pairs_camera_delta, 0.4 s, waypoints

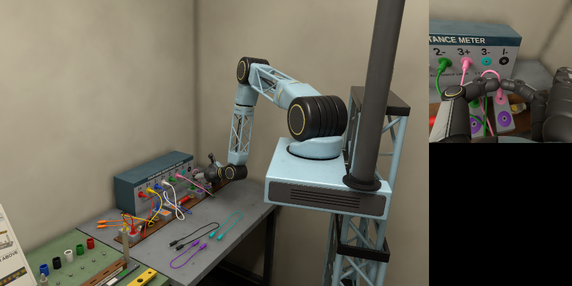R -82 158 1790, -66 8 75, 71 -26 65, 0, tips 0 -14 158, 30 117 164, 0 9 160, -30 118 162. Base. Camera 832, 1 -95 -32

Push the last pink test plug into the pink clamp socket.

position x=-2 y=+4 z=+6 rotation rx=-1.3 ry=+0.4 rz=-1.4 thumb thumb_x=+0 thumb_y=+2 thumb_z=-2 index index_x=+0 index_y=+4 index_z=-4 middle middle_x=+0 middle_y=-5 middle_z=-3 ring ring_x=+0 ring_y=+0 ring_z=+0 | base forward=+0 left=+0 turn_left=+0.0
